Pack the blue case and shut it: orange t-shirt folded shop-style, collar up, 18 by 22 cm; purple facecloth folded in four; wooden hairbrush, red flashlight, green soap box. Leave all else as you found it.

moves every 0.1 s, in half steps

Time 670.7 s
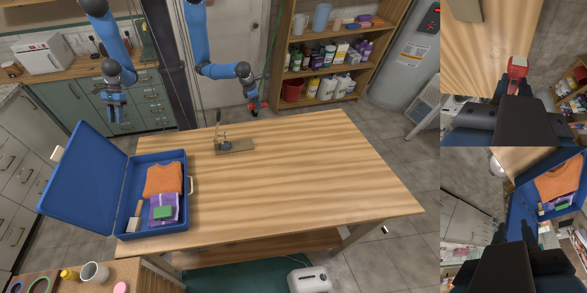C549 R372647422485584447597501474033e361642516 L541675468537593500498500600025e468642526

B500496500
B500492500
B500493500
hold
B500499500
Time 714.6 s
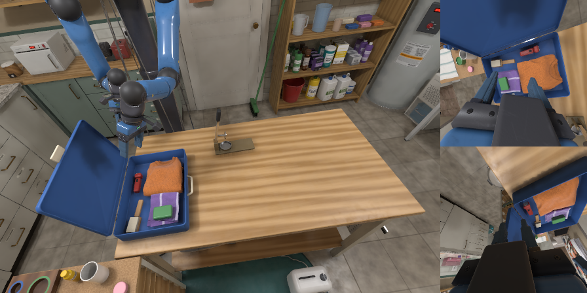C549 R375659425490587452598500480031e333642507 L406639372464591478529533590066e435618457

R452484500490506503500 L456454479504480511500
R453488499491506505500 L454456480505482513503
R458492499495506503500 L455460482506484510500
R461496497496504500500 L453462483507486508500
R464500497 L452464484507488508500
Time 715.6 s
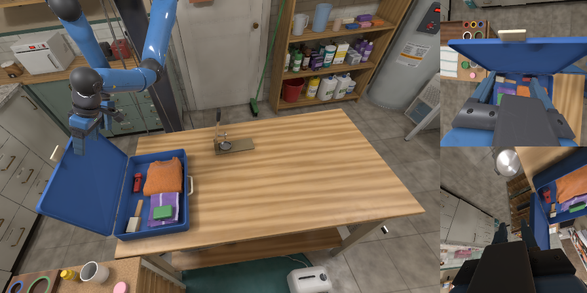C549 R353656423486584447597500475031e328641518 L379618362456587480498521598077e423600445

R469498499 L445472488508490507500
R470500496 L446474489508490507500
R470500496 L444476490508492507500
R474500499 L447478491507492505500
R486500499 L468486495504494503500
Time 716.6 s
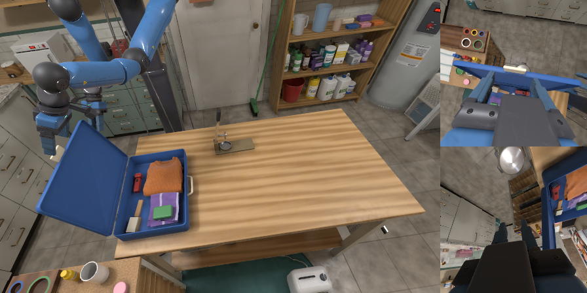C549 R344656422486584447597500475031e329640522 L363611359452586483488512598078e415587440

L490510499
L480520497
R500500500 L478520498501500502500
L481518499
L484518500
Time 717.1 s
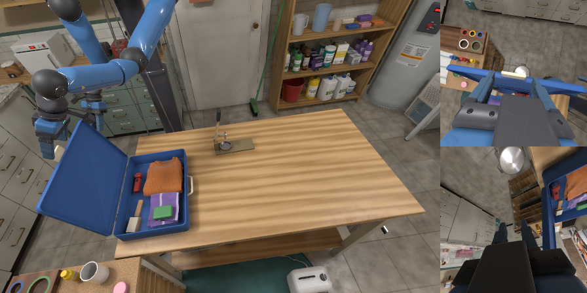C549 R344656422486584447597500475031e329640522 L358615358452586484488512599078e413586440

L487518498498500501500
L490518499
L490516499
L492514498
L494512497
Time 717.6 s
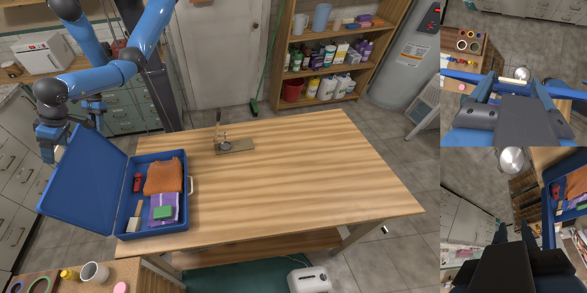C549 R344656422486584447597500475031e329640522 L355620358451586483488512598078e412586441

L496506497
hold
L500500500
hold
L500500500500500500497
L498498501
L497498499
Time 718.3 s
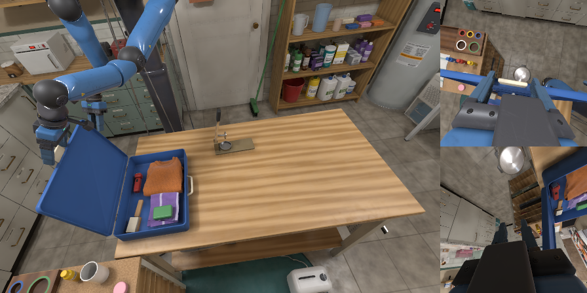C549 R344656422486584447597500475031e329640522 L355621357451586483488512598077e411585440

L497498499499500498500
L500498500499500498497
hold
L501498502500500500497
hold
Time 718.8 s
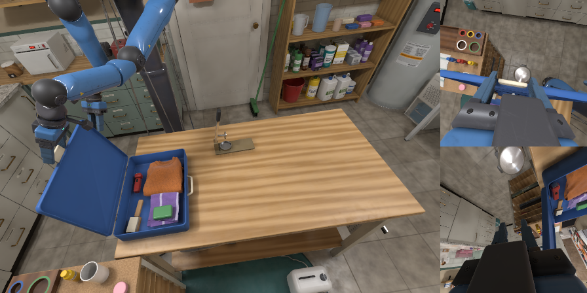C549 R344656422486584447597500475031e329640522 L354620357452586483488513598069e411585440

L500500500500500500497
hold
L500498500500500500497
hold
L500498500500500500497
L500500500
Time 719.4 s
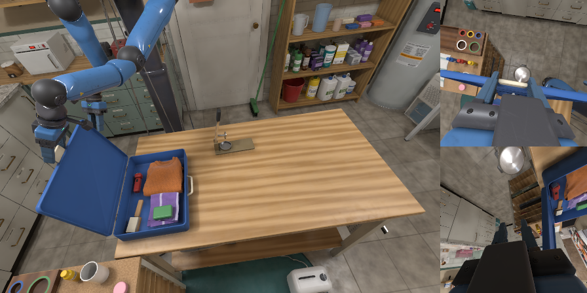C549 R344656422486584447597500475031e329640522 L354621357452586483488512598062e411585440

hold
hold
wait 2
L511496503
L523494503
L533490506500500500500
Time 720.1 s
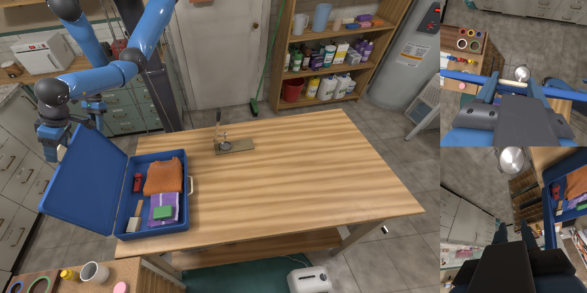C549 R344656422486584447597500475031e329640522 L357620358452586483487512598062e412587441

L545490507
L552490507500500500500
L558490509
L562492509
L562494509
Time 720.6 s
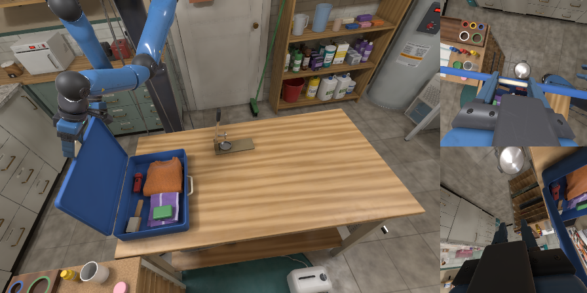C549 R344656422486584447597500475031e329640522 L373617360451586483487511598062e420594442

L562498509
L565500509
L565504509
L562506509498500501497
L558508509499500503500
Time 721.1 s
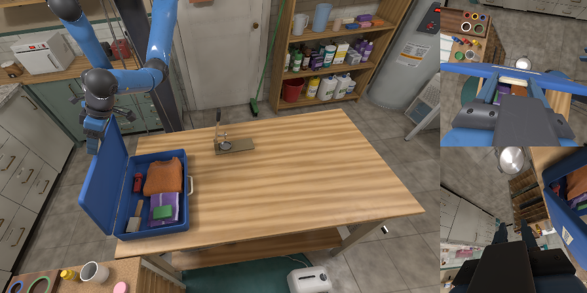C549 R344656422486584447597500475031e329640522 L389618362451586483487512598062e429600444

L553510509499502503500
L543510508
L533510506498500501500
L518506504
hold
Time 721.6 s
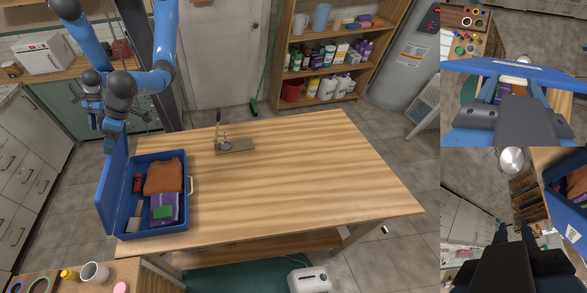C549 R344656422486584447597500475031e329640522 L400621363449584483487512598061e436604445

hold
L509502504
L522508506498502501500
L534514508
L546520508
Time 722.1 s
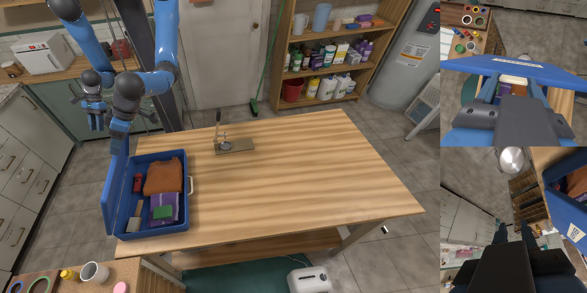C549 R344656422486584447597500475031e329640522 L406623364449584483488512598061e438606446

L552526510499500498500
L556530510500500496500
L554534511501500493500
L554538511501500493500
L552540510502500492500
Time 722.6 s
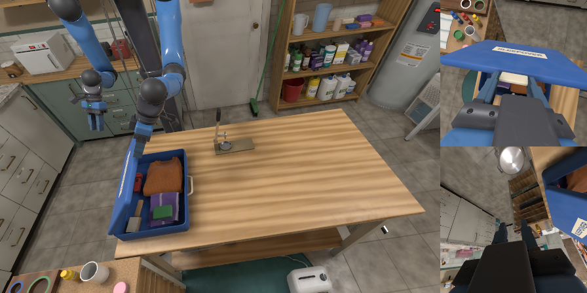C549 R344656422486584447597500475031e329640522 L421632365452586482487513598062e445610450

L550542511501500490500
L549546509501500490500
L544548509502502487500
L542548509501502486500
L537548509501502486500
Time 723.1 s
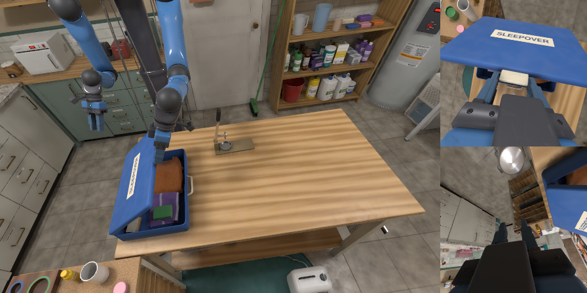C549 R345656422486584447597500475031e329640522 L435644367462591483487513598061e449613453

L533548509501500486500
L529546507501500486500
L525542507502502487500
L519536505500502488500
L510522506501500493500
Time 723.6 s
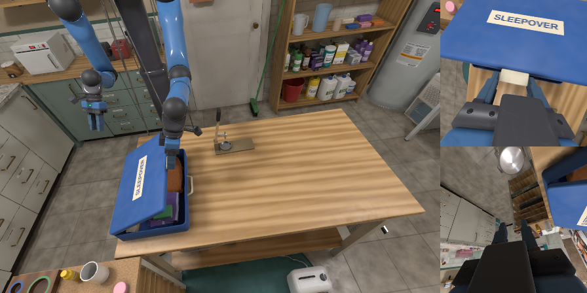C549 R344656422486584447597500475031e329640522 L442654368472595484487513598061e449615455

hold
L497502504
hold
L497502504
L505514504500502496500
L513528507502502492500
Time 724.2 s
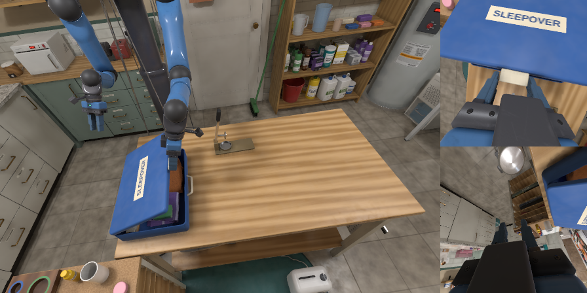C549 R344656422486584447597500475031e329640522 L444657368475596485487512598061e449616455

L517538506501502490500
L520546507500502488500
L518550508502500487500
L517550506502500487500
L515548506500500488500
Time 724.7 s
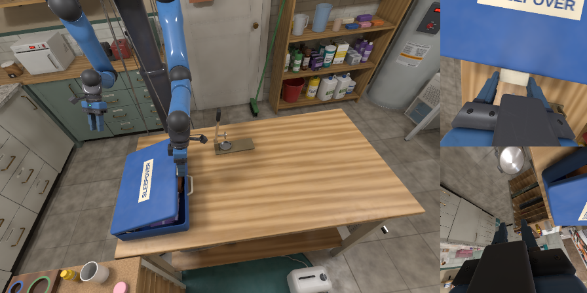C549 R344656422486584447597500475031e329640522 L449670369485598487488512599061e449617456

L512546505500500491500
L510544506500500491500
L509542504501500493500
L506538503502500495500
L505534504500500496497
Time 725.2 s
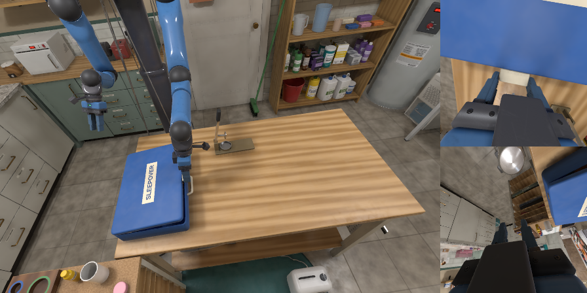C549 R344656422486584447597500475031e329640522 L452682370491599488489511599060e449617456

L504530503500500496500
L502524503500500496500
L502512503
hold
L499500503
hold
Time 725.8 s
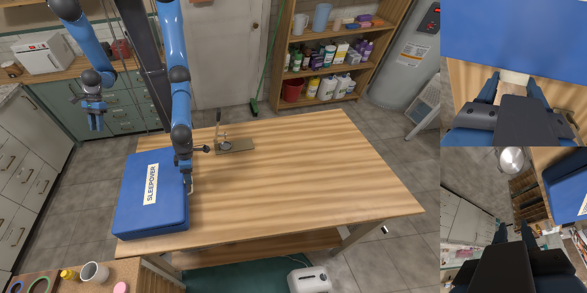C549 R344656422486584447597500475031e329640522 L453686370493599487488512599060e448617456

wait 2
L501500502
L504502503502498499500
L504504503
L504506503
L504506503
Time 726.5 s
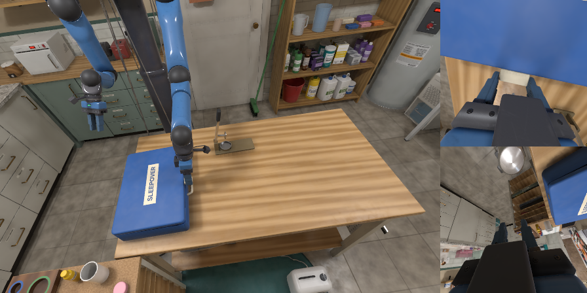C549 R344656422486584447597500475031e329640522 L453687370493599487488512599060e448616456

L504506503501500497500
L504506503
L503504501
L503502501
L504502503
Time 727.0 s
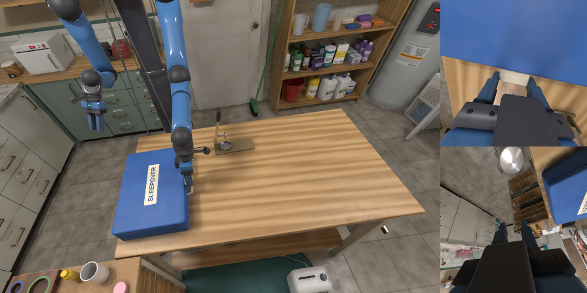C549 R344656422486584447597500475031e329640522 L453689370494599487488512598060e448616456

L504504503
hold
L504502503501500497500
L504504503
L504506503
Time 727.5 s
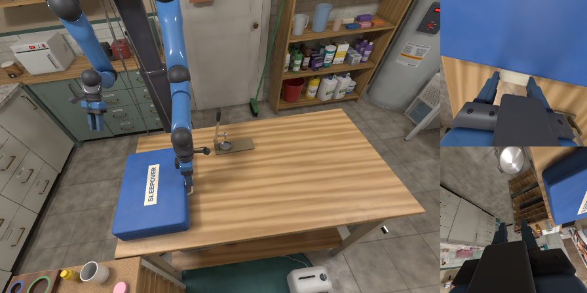C549 R344656422486584447597500475031e329640522 L453690370494599487487512598060e448615455

L503500501500500500500
hold
hold
hold
hold
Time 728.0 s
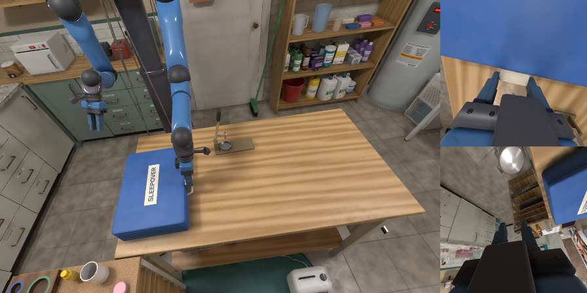C549 R344656422486584447597500475031e329640522 L453690370494599487487512598060e448616455

hold
L504500503499500498524
hold
hold
hold
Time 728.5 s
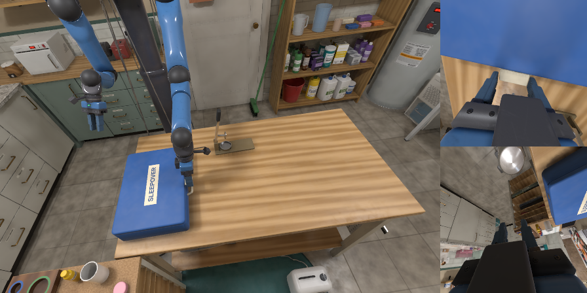C549 R344656422486584447597500475031e329640522 L453690370495599487487512598071e448616456

hold
hold
hold
hold
hold
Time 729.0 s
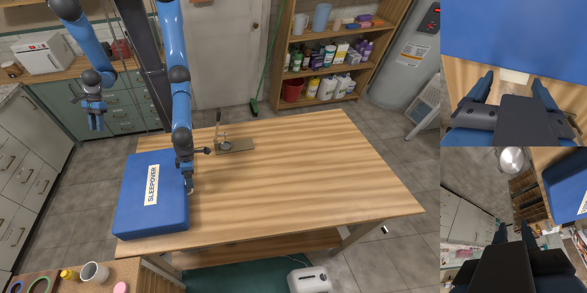C549 R344656422486584447597500475031e329640522 L454690370495599487488513598084e448616456

hold
hold
hold
R500500500500500500509 L503482501
R500500500500500500517 L505464502502500499503
L505458504
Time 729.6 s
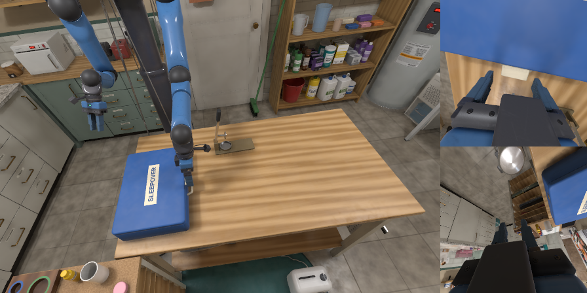C549 R344656422486584447597500475037e329640522 L454685370495599487488512598085e448617457

R500498500500500500525 L503460505500500500504
L501462506
R501500502500500500507 L499460507497500499500
L496460509493500499500
R498500501500500500508 L493462513490500499500
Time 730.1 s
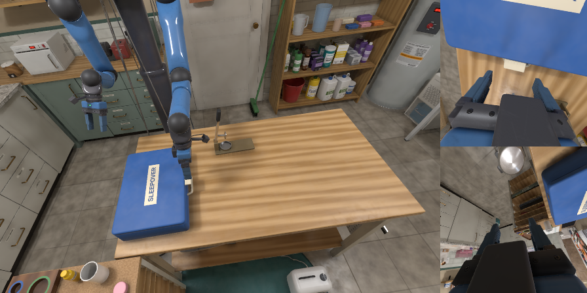C549 R344656422486584447597500475070e329640522 L454674372496598483488516598088e448621461

L490462519488500500503
R500498500500500500508 L488464527488500500500
L485464534487500498500
R501500502500500500507 L482462538487500498500
L478464542488500500500
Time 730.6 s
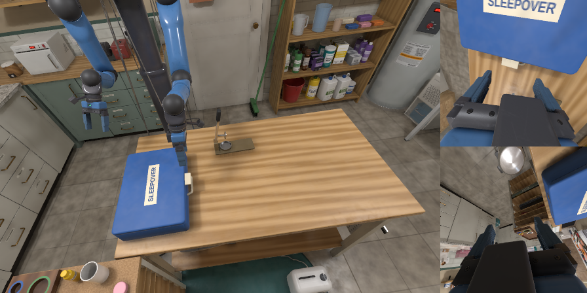C549 R344656422486584447597500475086e329640522 L450663381497596471488528595091e446629473

R498500501500500500508 L475464546488500500503
L474464551487500498500
R500498500 L474468551487500498500
L483482530
hold
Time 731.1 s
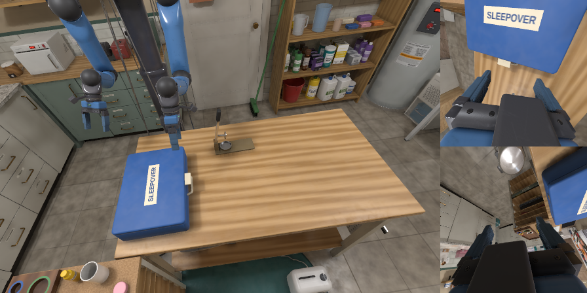C549 R344656422486584447597500475094e329641522 L444656392498592462488538592094e443636486

hold
hold
L500500500
hold
hold
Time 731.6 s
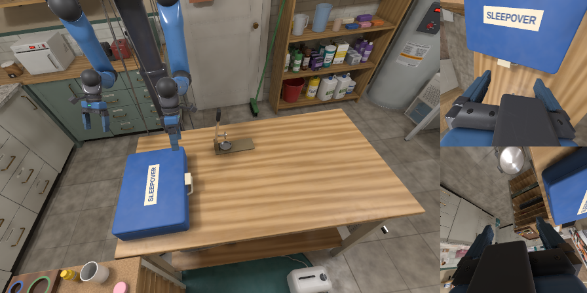C549 R344656422486584447597500475094e329640522 L444656392498593463488537592094e443636486

R499498503
hold
hold
L502500499
hold
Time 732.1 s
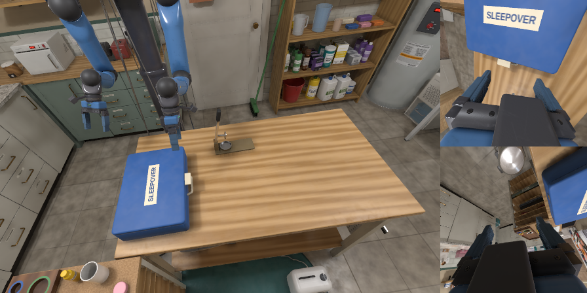C549 R344656422486584447597500475094e329640522 L444656392498593463488537592094e443636486

hold
hold
hold
hold
hold
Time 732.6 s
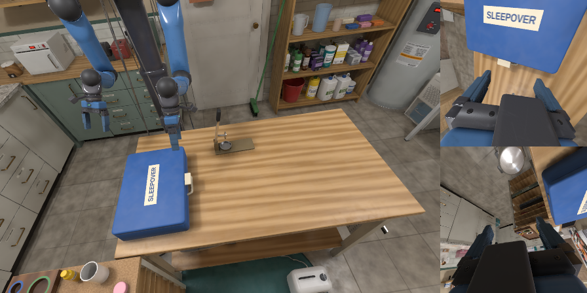C549 R344656422486584447597500475094e329640522 L444656392498593463488537592094e443636486

hold
hold
hold
hold
hold
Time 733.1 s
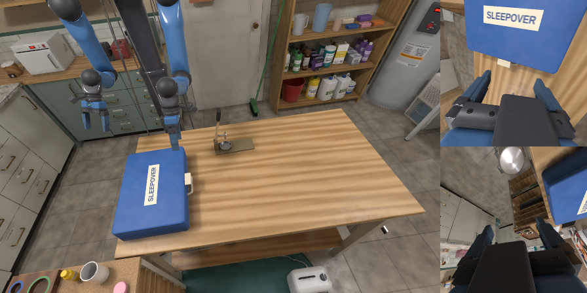C549 R344656422486584447597500475094e329640522 L444656392498593463488537592094e443636486

done
